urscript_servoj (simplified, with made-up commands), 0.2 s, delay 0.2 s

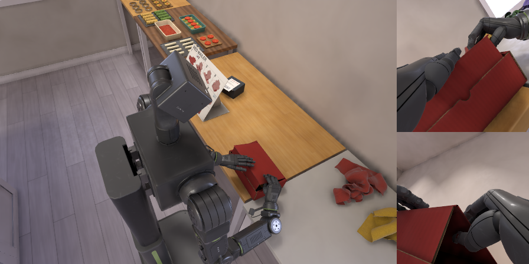R joints -4 11 -6 81 135 -62 -100, 446 -81 943, 36 90 -23, 38 7 92, 1, tips 10 27 104, 18 41 104, 3 41 105, -10 42 101, -24 41 92. L joints -10 29 -46 126 -26 -39 47, 363 12 913, 40 -30 -87, -80 34 -49, 25, tips 46 -87 63, 22 -120 82, 3 -129 85, -15 -122 82, -33 -101 74. Torso joints 829. Base. Camera -70 -412 1884, 30 57 -77, 89 -45 1
right: servoj([-0.0678, 0.1942, -0.1022, 1.4219, 2.3619, -1.0767, -1.7436])
right: rq_move(252)
right: set_thumb([0.010, 0.027, 0.104])
right: set_index([0.018, 0.041, 0.104])
right: set_middle([0.003, 0.041, 0.105])
right: set_ring([-0.010, 0.042, 0.101])
right: set_little([-0.024, 0.041, 0.092])
left: servoj([-0.1761, 0.5054, -0.8097, 2.1912, -0.4458, -0.6776, 0.8281])
left: rq_move(177)
left: set_thumb([0.046, -0.087, 0.063])
left: set_index([0.022, -0.120, 0.082])
left: set_middle([0.003, -0.129, 0.085])
left: set_ring([-0.015, -0.122, 0.082])
left: set_little([-0.033, -0.101, 0.074])
set_torso([0.829])
set_base([0.000, 0.000, 0.0000])

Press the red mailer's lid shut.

right: servoj([-0.0675, 0.1924, -0.1041, 1.4186, 2.3612, -1.0742, -1.7416])
right: rq_move(254)
right: set_thumb([0.016, 0.065, 0.083])
right: set_index([0.016, 0.027, 0.097])
right: set_middle([0.005, 0.021, 0.090])
right: set_ring([-0.010, 0.037, 0.099])
right: set_little([-0.024, 0.040, 0.092])
left: servoj([-0.1809, 0.5027, -0.8044, 2.1891, -0.4515, -0.6788, 0.8318])
left: rq_move(175)
left: set_middle([0.004, -0.129, 0.085])
left: set_ring([-0.015, -0.121, 0.082])
left: set_little([-0.033, -0.102, 0.073])
